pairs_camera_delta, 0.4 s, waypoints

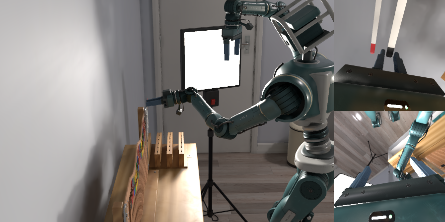R 287 -248 1862, 3 94 35, -49 32 -81, 110. L -87 -39 2019, -98 18 8, -1 35 -94, 25. Base. Camera 849, -3 -94 -35

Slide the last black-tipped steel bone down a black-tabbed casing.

R: position x=+0 y=+0 z=+0 | L: position x=-2 y=+1 z=-1 rotation rx=+0.3 ry=+0.1 rz=-0.1 grip=-25 | base forward=+0 left=+0 turn_left=+0.0
